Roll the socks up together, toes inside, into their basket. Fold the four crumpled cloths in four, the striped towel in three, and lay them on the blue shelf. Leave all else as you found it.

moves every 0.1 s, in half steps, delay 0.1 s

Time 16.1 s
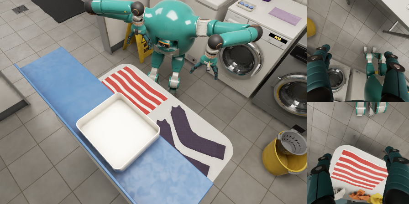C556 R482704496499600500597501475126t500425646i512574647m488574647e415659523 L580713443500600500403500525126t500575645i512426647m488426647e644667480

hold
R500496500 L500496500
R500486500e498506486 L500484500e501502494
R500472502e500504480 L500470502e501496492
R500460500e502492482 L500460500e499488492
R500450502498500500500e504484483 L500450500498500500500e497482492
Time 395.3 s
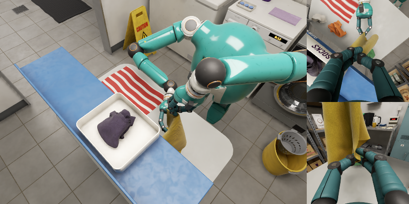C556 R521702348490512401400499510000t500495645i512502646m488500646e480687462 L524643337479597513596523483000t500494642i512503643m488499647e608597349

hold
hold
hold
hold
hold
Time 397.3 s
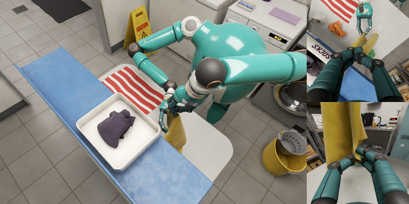C556 R521702348490512401400499510000t500495645i512502646m488500646e480687462 L524643337479597513596523483000t500494642i512503643m488499647e608597349

hold
hold
hold
hold
R498498504504498500500 L502500500498506502500
R497494506506496499500e488460499 L504502500498512502500
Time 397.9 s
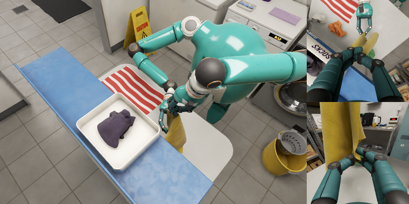C556 R521702348490512401400499510000t500495645i512502646m488500646e480687462 L524643337479597513596523483000t500494642i512503643m488499647e608597349

R501490506508494501500e483426488 L506502499496514502500
R498490504508494501500e482400480 L508504499496514502500
R496490504508494501500e487392477 L508504499496514502500
R495490507508496501500e496392478 L508506499496516502500
R495488507510496501500e502396480 L506504499496516504500
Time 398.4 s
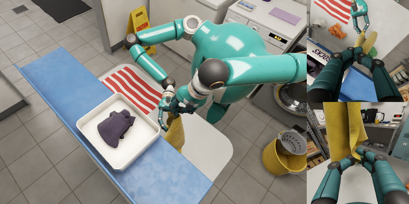C556 R521700349495518402400498505000t500496645i512502646m488500646e476668459 L526643337478597513592525471000t500495642i512503643m488499647e611597347

R495486507510494501500e508400483 L506504501496516504500
R495490509510494501500e513408487 L508506501496518502500
R495486509510494501500e517412490 L510504501496518502500
R495488509510494501500e519418492 L510506499494520505500
R495488509512494503500e520424496 L508508501494520505500
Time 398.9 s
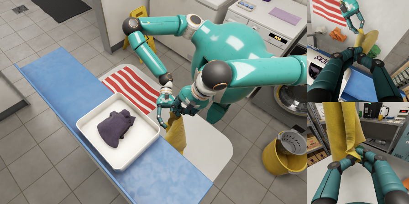C556 R520697352500526404400498500000t500495645i512502646m488500646e479642455 L528644337477596513586527456000t500495642i512503643m488499647e614597345

R497486508512492503500e522430500 L508506501494520505500
R495484511512492501500e523434506 L510506501494522503500
R495482511512494501500e523436510 L512504501494524505500
R495486513514494502500e521446512 L512510501494524505500
R495484511514492502500e522450514 L510508503494526505500
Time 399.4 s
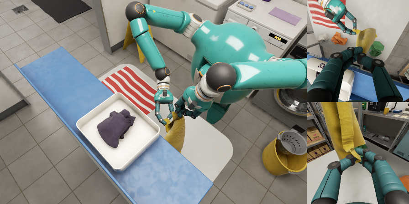C556 R518694355505537407400497493000t500495645i512502646m488500646e484624456 L531647337475596513574527438000t500495642i512503643m488499647e618598343

R493486513514492502500e520454516 L510512503492526505500
R495482513514490502500e520454518 L512508503492526505500
R495482513514490500500e522458518 L514508502494526505500
R495478513514492502500e522462518 L513508505492528505500
R496482515516492502500e520466518 L512514503492528505500
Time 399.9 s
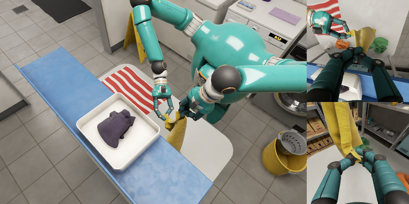C556 R517690358512548413401497484000t500495645i512502646m488500646e490611460 L534649338474596513555526421000t500495642i512504643m488499647e623599340

R497480512516490502500e520466518 L513508505493528507500
R498484514516490502500e520470514 L513512505492528505500
R498480514514490502500e520470516 L513510505492530505500
R496480515515490504500 L513512507492530505500
R496484515515490506500 L513514507493528507500
